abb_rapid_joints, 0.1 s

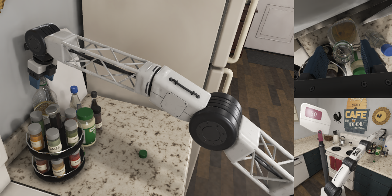R joints -35 52 4 31 0 79 1, 1042 702 279, 22 14 -97, 56 -83 0, 62. Camera 144 801 816, 68 -45 -58, -50 -86 9
MoveAbsJ [-34.5,51.7,3.8,31.0,-0.3,78.6,0.7], vmax, fine, tool0;
g_MoveTo 62.0;

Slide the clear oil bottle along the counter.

g_MoveTo 22.0;
